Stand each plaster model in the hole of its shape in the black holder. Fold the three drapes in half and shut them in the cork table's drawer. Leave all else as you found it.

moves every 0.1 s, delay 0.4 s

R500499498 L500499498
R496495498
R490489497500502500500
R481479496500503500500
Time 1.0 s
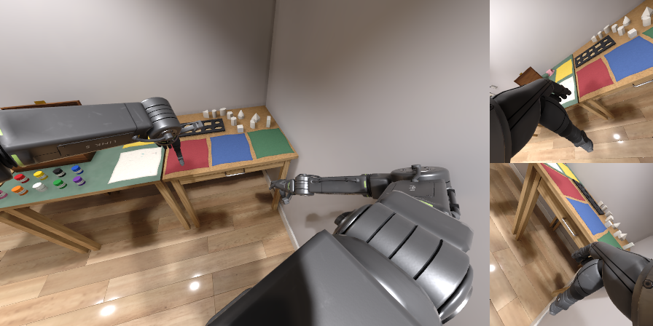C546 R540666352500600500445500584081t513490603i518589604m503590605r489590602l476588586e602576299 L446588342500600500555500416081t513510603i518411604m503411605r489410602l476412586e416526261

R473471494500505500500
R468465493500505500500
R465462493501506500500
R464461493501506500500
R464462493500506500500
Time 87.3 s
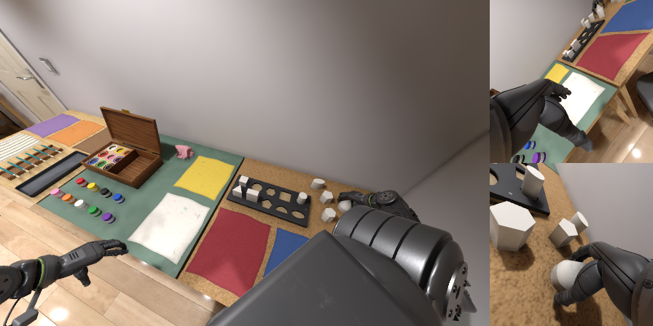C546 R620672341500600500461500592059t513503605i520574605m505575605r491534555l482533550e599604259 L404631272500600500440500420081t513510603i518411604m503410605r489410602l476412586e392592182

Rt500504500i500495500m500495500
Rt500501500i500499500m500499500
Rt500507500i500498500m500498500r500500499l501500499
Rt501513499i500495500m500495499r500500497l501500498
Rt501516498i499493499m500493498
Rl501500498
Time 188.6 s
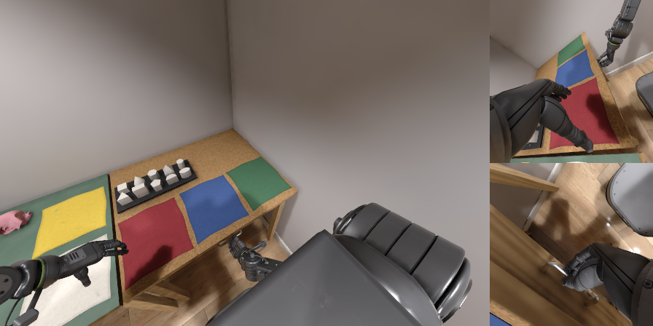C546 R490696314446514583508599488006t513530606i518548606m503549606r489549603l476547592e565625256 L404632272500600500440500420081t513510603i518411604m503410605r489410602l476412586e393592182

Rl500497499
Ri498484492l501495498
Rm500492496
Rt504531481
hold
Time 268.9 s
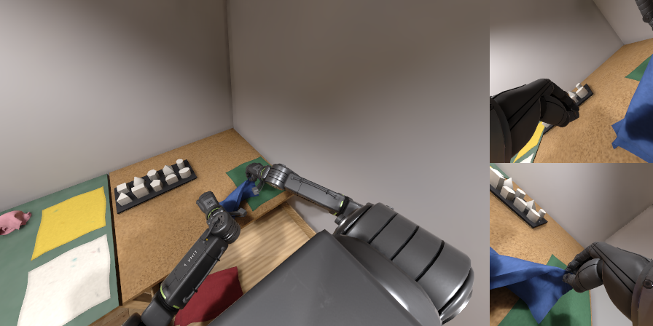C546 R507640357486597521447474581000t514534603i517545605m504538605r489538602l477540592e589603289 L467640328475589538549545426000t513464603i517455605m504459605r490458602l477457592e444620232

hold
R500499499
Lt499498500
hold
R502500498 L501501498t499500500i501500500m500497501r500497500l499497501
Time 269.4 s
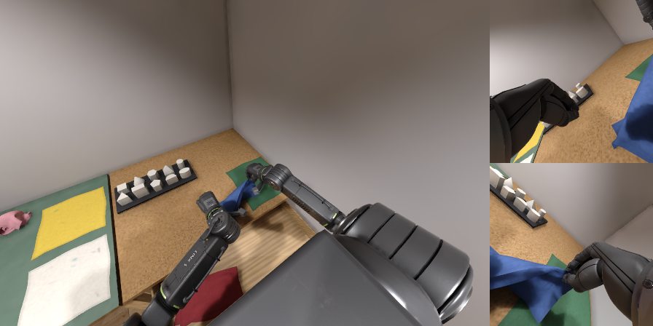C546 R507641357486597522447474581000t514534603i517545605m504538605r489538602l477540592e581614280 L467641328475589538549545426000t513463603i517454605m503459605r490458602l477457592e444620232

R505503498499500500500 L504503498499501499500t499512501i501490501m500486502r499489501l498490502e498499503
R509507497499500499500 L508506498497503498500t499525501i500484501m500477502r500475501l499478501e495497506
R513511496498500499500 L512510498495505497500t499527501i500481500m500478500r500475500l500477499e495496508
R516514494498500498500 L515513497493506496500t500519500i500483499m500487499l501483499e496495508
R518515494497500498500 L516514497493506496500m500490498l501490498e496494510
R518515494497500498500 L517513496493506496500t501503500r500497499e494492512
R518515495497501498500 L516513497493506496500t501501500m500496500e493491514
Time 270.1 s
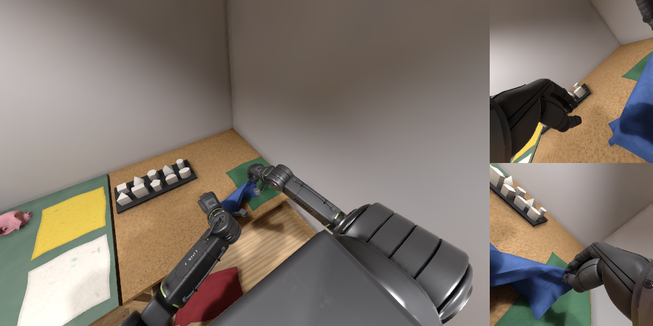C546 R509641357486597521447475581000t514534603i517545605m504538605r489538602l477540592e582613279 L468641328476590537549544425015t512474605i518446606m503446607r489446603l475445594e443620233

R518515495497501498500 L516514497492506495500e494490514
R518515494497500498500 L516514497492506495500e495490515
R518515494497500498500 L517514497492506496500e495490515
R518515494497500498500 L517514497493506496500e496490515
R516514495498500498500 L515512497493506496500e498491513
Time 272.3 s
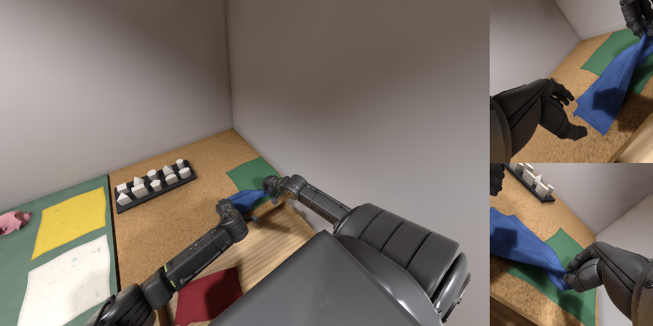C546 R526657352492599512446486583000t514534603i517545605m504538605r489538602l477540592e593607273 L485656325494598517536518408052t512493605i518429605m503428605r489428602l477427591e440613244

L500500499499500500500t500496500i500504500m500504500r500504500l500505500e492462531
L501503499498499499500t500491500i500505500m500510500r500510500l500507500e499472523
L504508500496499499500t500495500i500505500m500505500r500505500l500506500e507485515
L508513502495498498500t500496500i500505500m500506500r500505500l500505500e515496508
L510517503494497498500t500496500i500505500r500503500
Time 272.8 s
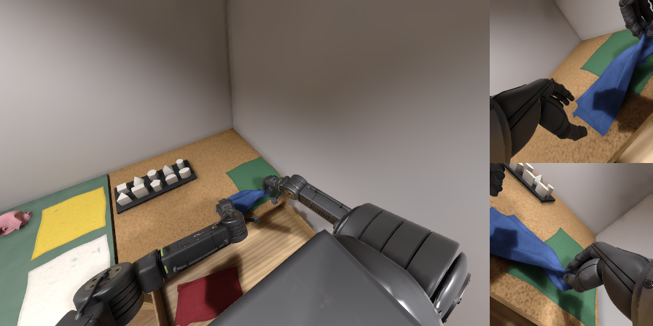C546 R526657352492599512446486583000t514534603i517545605m504538605r489538602l477540592e593607273 L485656325494598518536519409052t512493605i518429605m503428605r489428602l476427591e434602254

L512519503493497497500t500500499i500501500m500501500
L512520503493497497500t501489498i500506499m500503499
L511520502494497498500t500499500i499500500m500501500
R499499499 L509518502495497498500t501491499i500504500m500503499
L506515500t500503501i500500501m500499500
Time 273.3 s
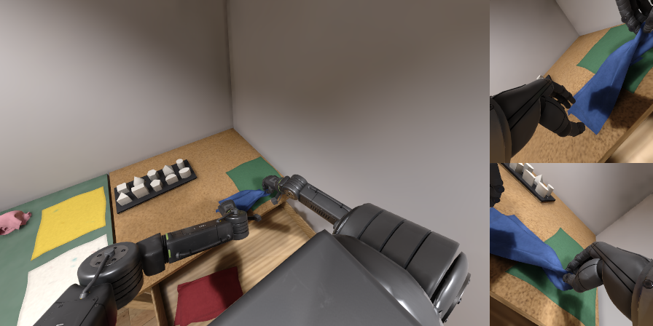C546 R526657352492599512446486583000t514534603i517545605m504538605r489538602l477540592e593607273 L487659326495599513538514408037t513486605i518436605m503437606r489436602l477435591e437595260

L503511500m500499500
L501509499i500499500
L500508499
L500508499
L500507499
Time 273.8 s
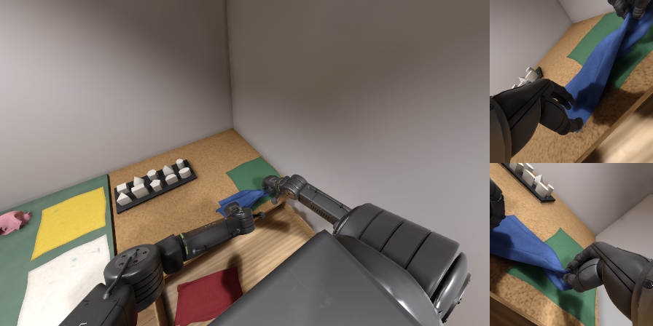C546 R526657352492599512446486583000t514534603i517545605m504538605r489538602l477540592e592607273 L492669327498600503543504410025t513478604i518440605m503440605r489438602l477436591e446598260

L500506499e505498502
L500504498e503496503
L499502499
hold
L499501499
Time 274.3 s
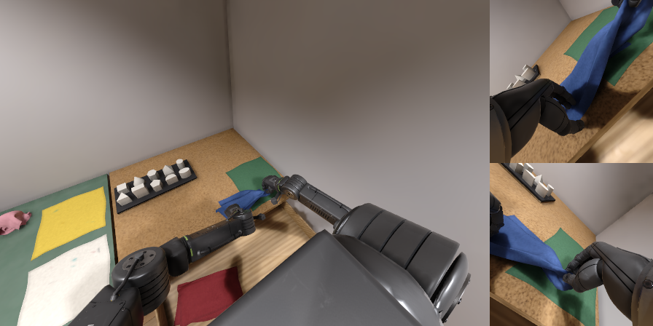C546 R526657352492599512446486583000t514534603i517545605m504538605r489538602l477540592e592607273 L492673327498600503543503410031t513482605i518439605m503439605r489438602l477436591e449600259

Lt499501500
hold
Lt499499500i500501500m500501500r500501500l500502500
Lt500496500i500505500m500505500r500505500l500506500
hold
Lt500495500i500505500m500505500r500505500l500506500
Lt500495500i500505500m500505500r500505500l501505500
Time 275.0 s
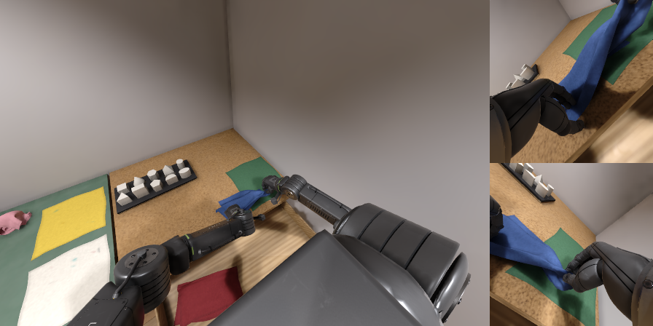C546 R526657352492599512446486583000t514534603i517545605m504538605r489538602l477540592e592607274 L492674327499600503543503410031t513482604i518439605m503439605r489438602l477436591e450599260

Lt500494500i500505500m500505500r500505500l501505500
Lt500494500i500505500m500505500r500505500l500505500
Lt500492499i500505500m500505500r500505500l500504500
Lt500491499i500505500m500505500r500505500l500504500
Lt500491499i500506500m500505500r500505500l500505500
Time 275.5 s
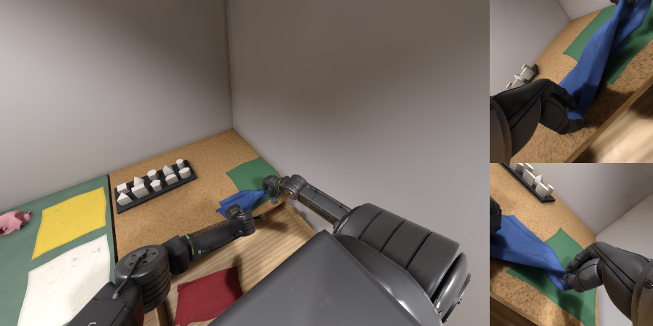C546 R526657353492599512446486583000t514534603i517545605m504538605r489538602l477540592e592607274 L492674327499600503543503410022t513480605i518446605m503446605r489445602l477445591e450599260

Lt500491499i500506500m500505500r500505500
Lt500491499i500506499m500505500r500505500l500505500
Lt500490499i500507498m500505500r500505500l500505500
Lt500490499m500506500r500506500l500505500
Lt500489499l500504500
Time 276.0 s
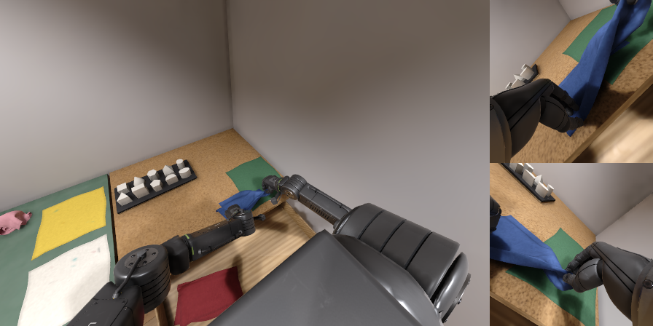C546 R526657353492599512446486583000t514534603i517545605m504538605r489538602l477540592e592607274 L492674327499600503543503410012t513478605i518453606m503453605r489452602l477451592e449599261

Lt500489499
Lt500488499
Lt501482494i499503499m500504498
Lt503468486i498511495m501508495
Lt506456475i497519489m502512493
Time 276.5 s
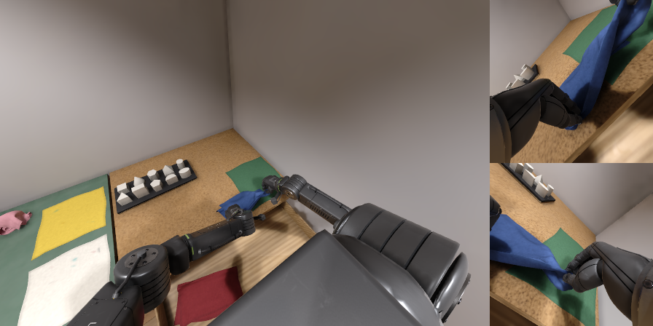C546 R526657353492599512446486583000t514534603i517545605m504538605r489538602l477540592e592607274 L492674328499600503543503410000t512473606i518461604m503461606r489461602l476459592e449599261

Lt506461476i497520488
Li497519489
hold
Lt507471480
hold
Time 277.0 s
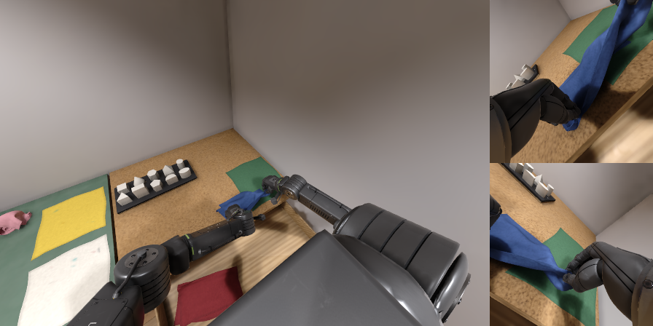C546 R526657352492599512446486583000t514534603i517545605m504538605r489538602l477540592e592607274 L492674328499600503543503410000t511463604i518462604m503462605r489462602l476460592e450599260

hold
Lt507472481
R499499498 L499501498
R497499495 L496501495
R493499492 L492501491e489507494
R488499487 L487501486e482511489
R485499483501500500500 L484501482e478515484
R483500481 L482501481e477516481
R483499481501500501500 L481501480e478516479
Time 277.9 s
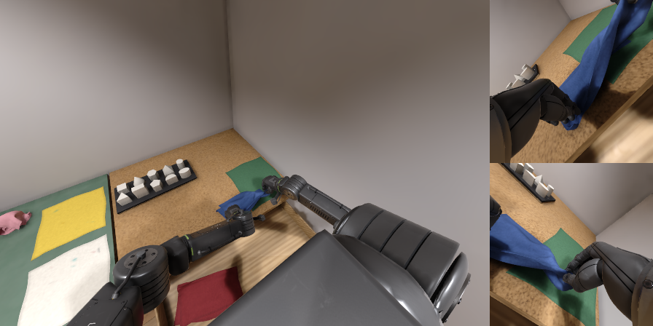C546 R525657352492599512446486583000t514534603i517545605m504538605r489538602l477540592e592607273 L492674327498600503543504410000t511454602i518462604m503463605r489462602l476460592e449599260

R483499481 L481501480e479516478
R483499481 L481501480e480515477
R483500481501499500500 L481501481e481514477
R483500480 L481501480
R483500480 L481501480
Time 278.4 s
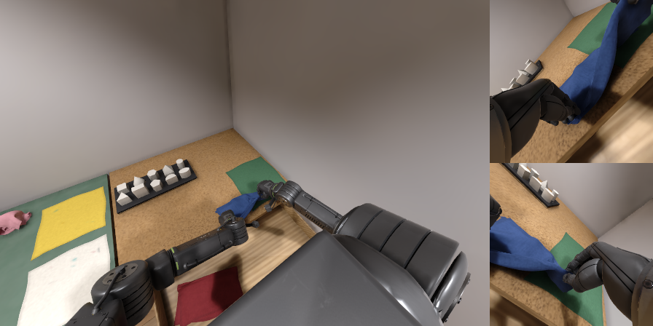C546 R519657345492599512446485583000t514534603i517545605m504538605r489538602l477540592e589611269 L485674320499600503542504410000t511454601i518462604m503463605r489462602l476460592e440604254

R482499480501500501500 L481501480
R483499481 L481501481
R483499481 L481501481
R483500481 L481501480
R484500482 L482501481
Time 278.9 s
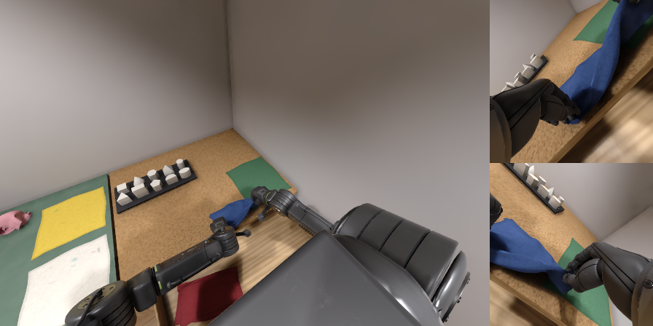C546 R512657337492599513446484582000t514534603i517545605m504538605r489538602l477540592e585615263 L478674313499600503542504410000t511454601i518462604m503464605r489462602l476460592e431609245

R486500484 L485501484
R490499488 L488501488t506474482
R494499493 L493500492m501504497
hold
hold
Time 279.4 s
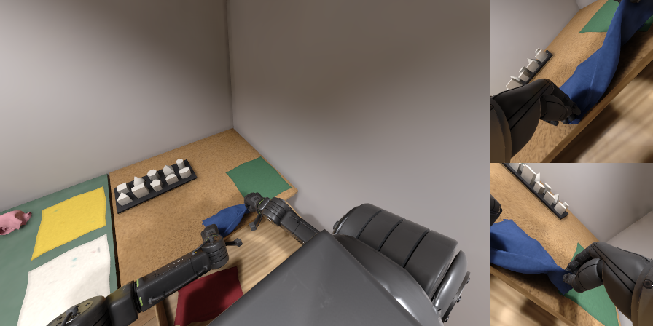C546 R505657330491599514446483582000t514534603i517545605m504538605r489538602l477540592e580618257 L471674305499600503543504410000t512453601i518462604m503465604r489462602l476460592e423610239

hold
hold
R500498497501500501500 L500496498502501501500
R500497496502500501500 L500491496504501502500t506483489i498512494m500499500r500496501l499497501e495497500
R500495494 L501485493507502503500t503506500i500493501m498485504r498485502l497487502
R499493493502499501500 L502482490510503504500t502527504i502477502m498469505r498476501l499477501
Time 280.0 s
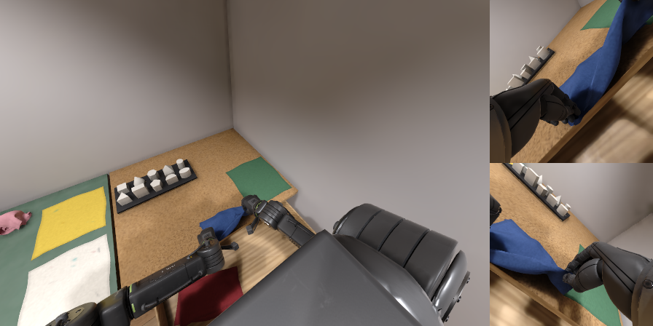C546 R503657328491599514446483582000t514534603i517545605m504538605r489538602l477540592e578619255 L468674303498600503543504410000t511452601i518463604m504468602r489462602l476460592e420610236

R499493492502499501500 L503484490512502505500t502533504i501473501m498468504r500479499l501477499
R500492492502500501500 L503489490514501506500t501532506i501479502m498469506r502488499e504514479
R500492492502500501500 L504493490515500507500t499531505i498483501r502492499l501492499e510521471
R500492493502500501500 L504496488515500507500m501492501l501496499e513523467
R499492492502500501500 L505497487515500507500t500506500e513519469
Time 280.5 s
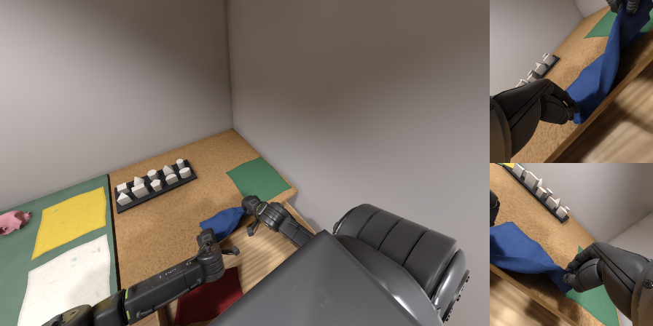C546 R503655326489598516446481582000t514534603i517545605m504538605r489538602l477540592e579619253 L469669301495599512540513409000t512453598i518456603m504463598r487443604l474443594e418609235

R499492492 L505497487515500507500l501499500e513516472
R499492492501500501500 L505497488516500507500e513513475
R500492493502500502500 L505497488516500506500e512512477
R500492493 L505498488516500506500e512511478
R500492493 L505498488515500506500e513510479
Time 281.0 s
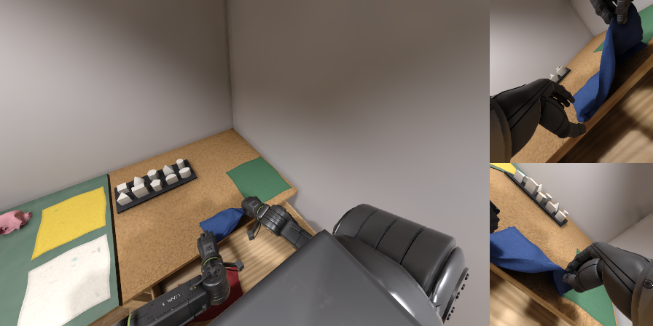C546 R503652324488598518446478581000t514534603i517545605m504538605r489538602l477540592e579618250 L470666298487594530537533413043t513489605i517433606m503433605r490432603l476431592e421616225

R499492492501500501500 L505498488515500507500e514509480
R500493492502500501500 L504498489515500507500e514508481
R500494493 L504498490513500506500e512507484
R500494495 L503498492510500504500e510505488
L502499495506500502500
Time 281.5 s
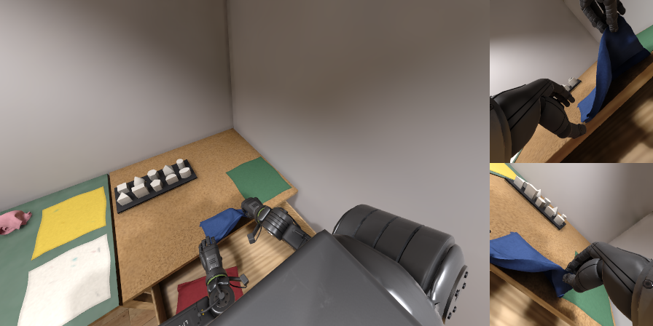C546 R503649321486597521447475581000t514534603i517545605m504538605r489538602l477540592e580617247 L472665294477582552533557425044t513489605i517433606m503432606r490432602l477430592e426621215

L501499497503500501500
hold
hold
hold
hold
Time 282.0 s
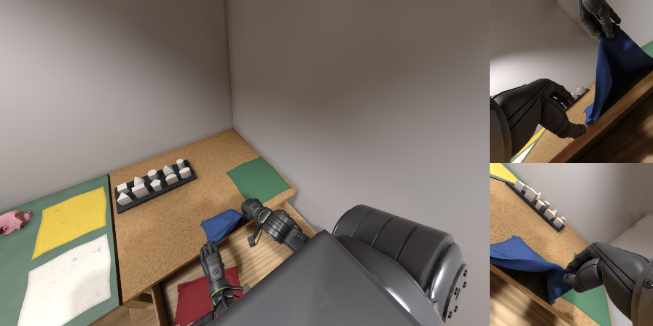C546 R502647319486596522447474580000t514534603i517545605m504538605r489538602l477540592e580617245 L473664291472572564528570434044t513489605i517433606m503432606r490432602l477430592e431624209

L500500500
hold
hold
L500500500
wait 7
L500502501t500504500i500495500m500495500r500495500l500495500
L500505504t500508500i500492500m500492500r500492500l501494500e506503497
L500510507e512504495
L500513509l500497499e516505494
L500515510501500500500e517505496
L500516510e518505497
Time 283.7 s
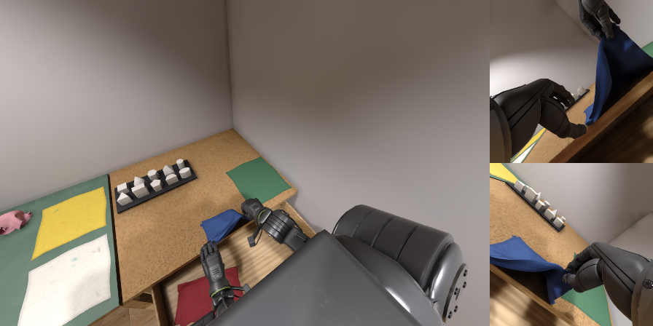C546 R503647319486596522447474580000t514534603i517545605m504538605r489538602l477540592e580617244 L473664291472571564528570435046t513490605i517431606m503431606r490431603l477428592e431624209

L499515511l500499500e518504497
L498514511e517503498
L497512511e514502501
L496512510e511502503
L495511510
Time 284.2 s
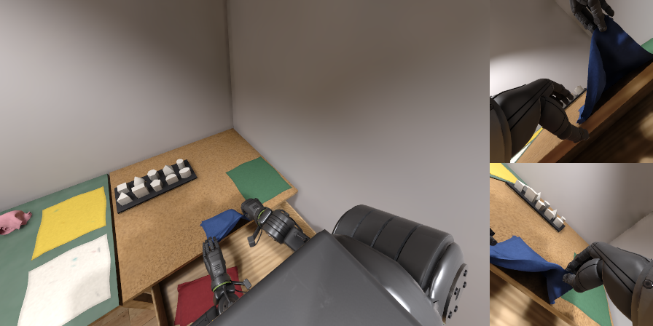C546 R502647319486596522447474580000t514534603i517545605m504538605r489538602l477540592e580617245 L473670295472571565528571435060t513497605i517425606m503424605r490424602l477423591e438626207

L495511510
L496510508
L497510504
L499509501
L500508500
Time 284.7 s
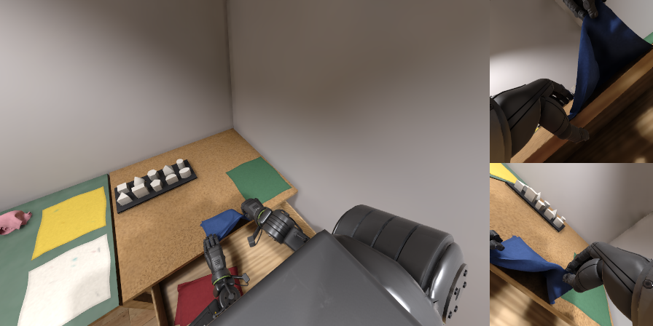C546 R502647319486596522447474580000t514534603i517545605m504538605r489538602l477540592e580617245 L472675300472571565528571435060t513497605i517425606m503424605r490424602l477423591e443627208

L500506499
L500505499
hold
hold
hold
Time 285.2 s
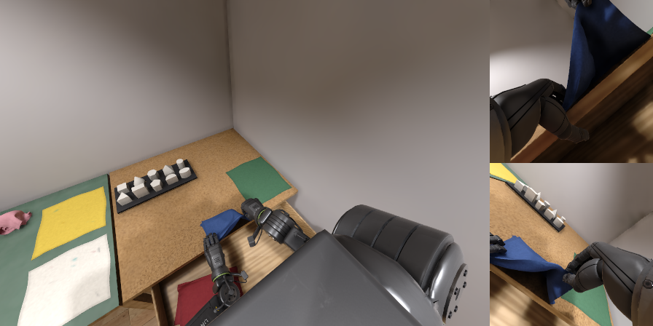C546 R502647319486596522447474580000t514534603i517545605m504538605r489538602l477540592e580617244 L471680303472571565528571435060t513497605i517425606m503424605r490424602l477423591e445627211

Li501500500
hold
Li501501500
R500500498 L500500498m501501500
R501500497 L501500497m501502500
R502500495 L503501495
R503500494 L504501494
R503501493 L504500493i499502500
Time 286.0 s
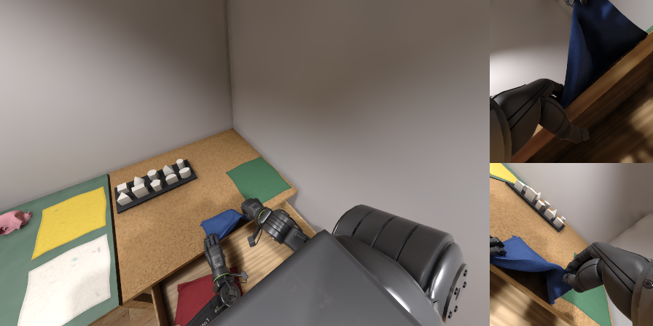C546 R502647319486596522447474580000t514534603i517545605m504538605r489538602l477540592e580617245 L471681302472571565528571435061t513497605i518424605m503424605r490424602l477423591e446627211

R504501494 L504500492
R504501494 L504500492i499503499m499503499
R504501494 L505501492
R503501493 L505501493m499503500
R503500493 L505501493m500503500
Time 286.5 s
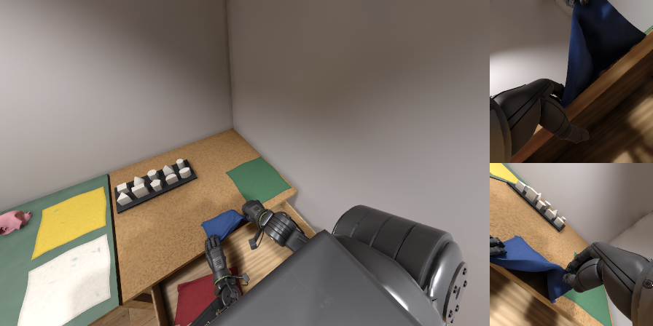C546 R503647317485596522447474580000t514534603i517545605m504538605r489538602l477540592e581616243 L472681300472571565528571435062t513497605i518423605m504423605r490424602l477423591e447627210

R503500494 L504500493i500502501
R502500495 L503500494
R501500497 Li501503501m500504500
Lm500504500
hold
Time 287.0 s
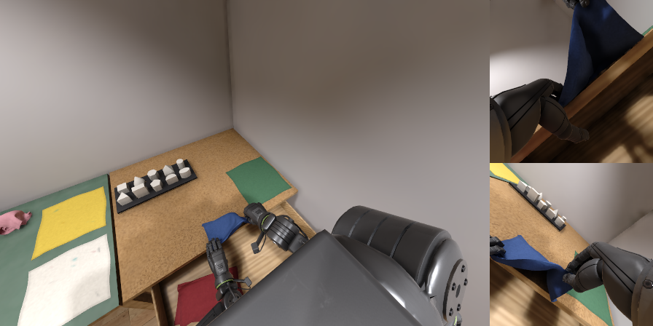C546 R505648315486596522447474580000t514534603i517545605m504538605r489538602l477540592e582614240 L474681298472571565528571435061t513497605i517424604m503423605r490424602l477423591e447627209

Lm501504500
hold
hold
Lm500504500
R500500500 Li500503501
hold
hold
Li500504500m500504500
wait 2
L499500500t500495500i500504500m500507500r500505500l500508501
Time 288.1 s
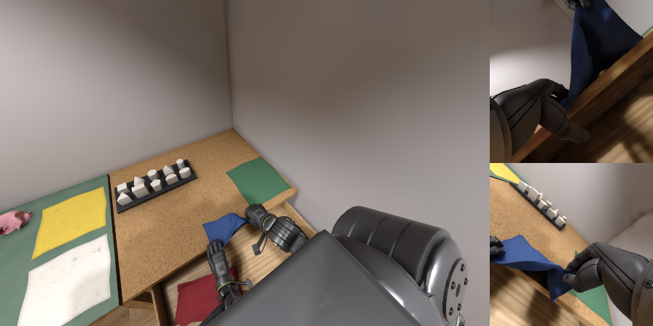C546 R506648314486596522447474580000t514534603i517545605m504538605r489538602l477540592e583614239 L475681297472570565528571436061t513497605i518424606m504424605r490424602l477423591e447627208

L499498500t500489500i500509500m500511500r500510500l500513501
L499496501t500489500i500511500m500506501r500511500l500513500
L499495502t500490500i500511500m500499500r500512500l500505500
L498495503499501500500t500492500i500511500r500505499l500504500
L498494503t500497500i500510500r500506499
L498495504t500497500i500506500r500505500
L497495505t500500499i500502500m500501500r500499500l500497500
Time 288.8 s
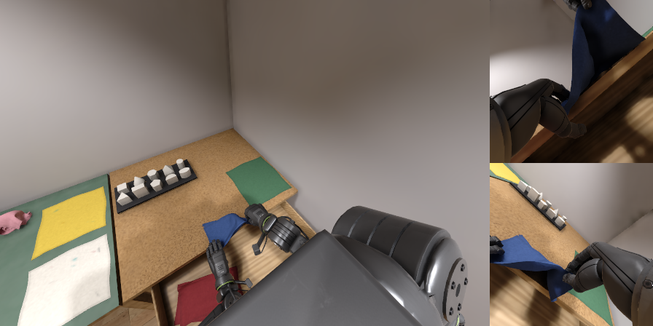C546 R506648314486596522447474580000t514534603i517545605m504538605r489538602l477540592e583614239 L475680297472570565528571435045t513487605i518430606m503429606r489433603l477436592e447627208

L496496506t501490498i500506499m500505500r500499500l500498500
L496496506t500499500i500503500m500502500r500501500l500501500
L496497506i500502500m500506500
L497497506m500510500
L497497505t500499500i500501499m500507500
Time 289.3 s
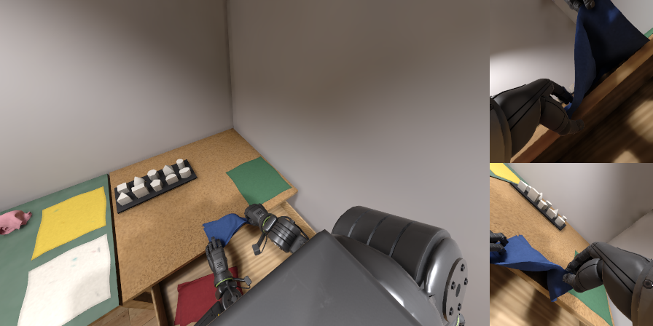C546 R506648314486596522447474580000t514534603i517545605m504538605r489538602l477540592e583614239 L474678299472571565528570435037t513481605i518438606m503426605r489439602l477438592e446627208

L498498504t501484496i499508498m500502499
L498499502t500501500i500499500m500502500
Lm500505500
hold
hold
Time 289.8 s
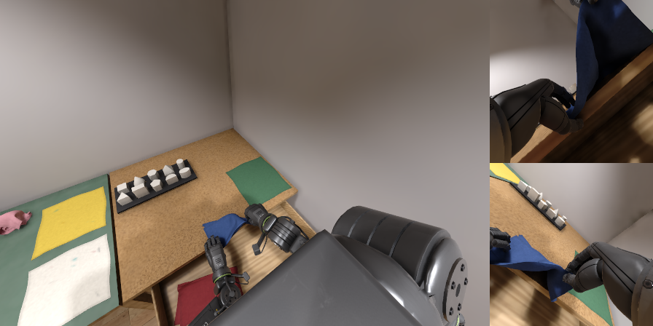C546 R506648314486596522447474580000t514534603i517545605m504538605r489538602l477540592e583614239 L472677301472571565528570435027t513479604i518442605m503436605r489440602l477439592e445627209

Lt500501500
L500499499t500498500i500503500m500503500r500503500l500503500
L501498498t500495500i500505500m500505500r500505500l500505500
L501497497i500505500m500505500r500505500l500505500
L501496497t500496500i500506500m500505500r500505500l500505500
L501495497t500496500i500506500m500505500r500505500l500505500
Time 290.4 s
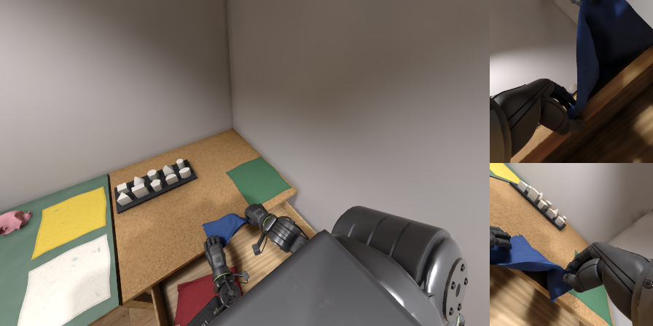C546 R506648314486596522447474580000t514534603i517545605m504538605r489538602l477540592e583614239 L472677302472571565528570435027t513480604i518441605m504441605r489440602l477439592e445627209

L502495497500499500500t500496500i500506500m500505500r500505500l500506500
L502495496t500496500i500506500m500505500r500506500l500506500
L502496496t500496500i500506500m500505500r500506500l500506500
L502496496t500496500i500506500m500505500r500506500l500506500
L501497497501500500500t500496500i500507499m500505500r500506500l500506500
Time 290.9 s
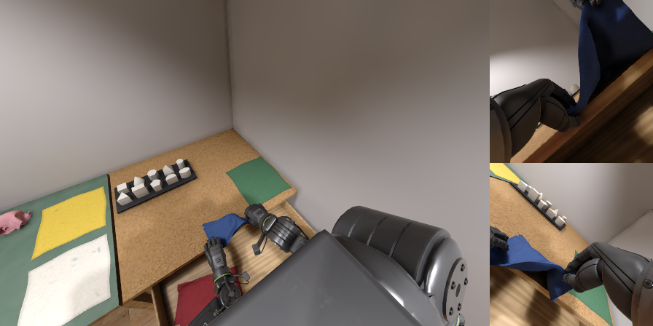C546 R506648314486596522447474580000t514534603i517545605m504538605r489538602l477540592e583614239 L473675301472571565528570435012t513474604i518450606m504449605r489449602l477447592e444627208

Lt500495500i500506498m500505500r500506500l501506500
Lt499495500m500506500r500505500
Lt500493500
Lt500494499i499501500m500502499
Lt502480492i498509496m501506496
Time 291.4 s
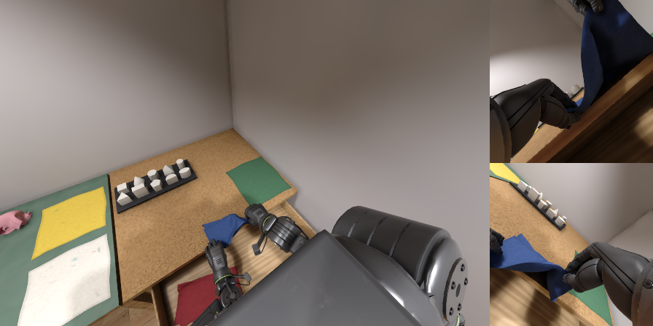C546 R506648314486596522447474580000t514534603i517545605m504538605r489538602l477540592e583614239 L473674300472571565528571435000t513469605i518458606m503457606r489458603l476457592e444627207

Lt504467483i497517492m501510494
Lt506460475i497523488m501513492
hold
hold
hold
hold
